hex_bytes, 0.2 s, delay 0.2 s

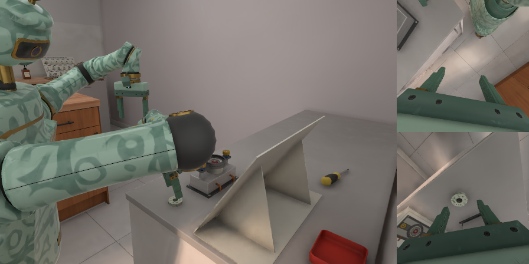R -65 400 639, 22 97 10, -46 1 89, 65. L -232 234 858, 1 100 -1, -99 1 15, 80. Base. Camera 447, 1 32 95, 100 -2 0

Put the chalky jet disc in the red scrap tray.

8227B889B800800800692800800800800800800452800800800
